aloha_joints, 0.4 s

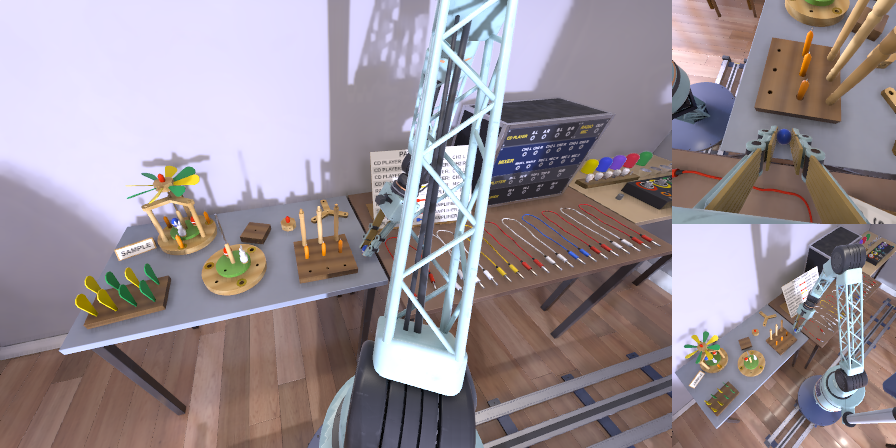R joints 67 39 124 38 37 -154, 361 -458 46, 25 34 -91, 80 -60 0, 26. Torso joints 42. Base. Camera 33 143 721, 48 -60 -64, -78 -62 0
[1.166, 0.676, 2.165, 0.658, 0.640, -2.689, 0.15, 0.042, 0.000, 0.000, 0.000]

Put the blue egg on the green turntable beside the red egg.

[1.100, 0.571, 2.180, 0.550, 0.710, -2.421, 0.09, 0.042, 0.000, 0.000, 0.000]
